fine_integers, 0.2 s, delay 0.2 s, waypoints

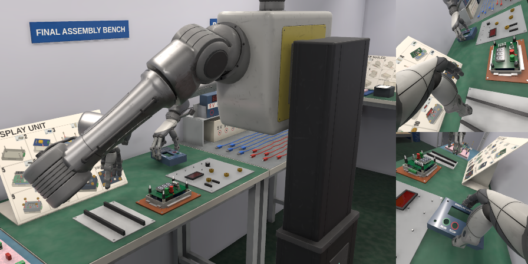R 655 -213 850, -21 2 -98, 15 99 -1, 82, tips 11 2 134, 26 100 135, 7 100 135, -11 46 60. L 506 179 909, 0 0 -100, -64 77 0, 84, tips 11 -1 133, 26 -101 135, 7 -101 135, -11 -43 71. Base. Camera -497 898 1418, 64 -72 -28, -75 -66 0
65503,-21290,85016,-2195,-29234,-61,8207,1066,197,13353,2585,10000,13511,677,10048,13503,-1094,4637,5997,50607,17888,90894,-10700,29506,6,8364,1053,-110,13345,2605,-10093,13520,730,-10093,13530,-1072,-4334,7144,0,0,0

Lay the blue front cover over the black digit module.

60945,-16924,87175,-6228,-28685,-609,6714,1267,3049,13253,2455,8500,13588,646,8697,13403,-1087,4506,6155,50602,17944,90881,-10700,29500,19,8462,1088,-25,13346,2604,-10055,13517,730,-10110,13531,-1070,-4333,7154,-11,6,1
